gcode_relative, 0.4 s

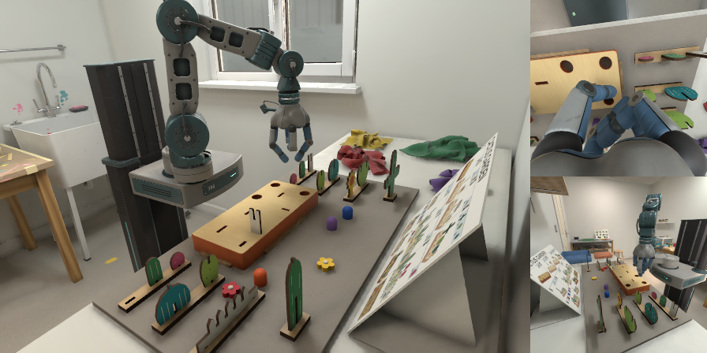R 396 107 147, 0 1 -100, 81 59 1, 16, tips 0 -18 157, -23 0 96, 0 18 158, 16 0 126. Base. Camera 839 -701 477, -51 76 -39, 84 53 -6

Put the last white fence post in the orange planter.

G91 G1 X-11.3 Y75.1 Z-7.1 A-0.2 B0.1 C-16.1 S16.8
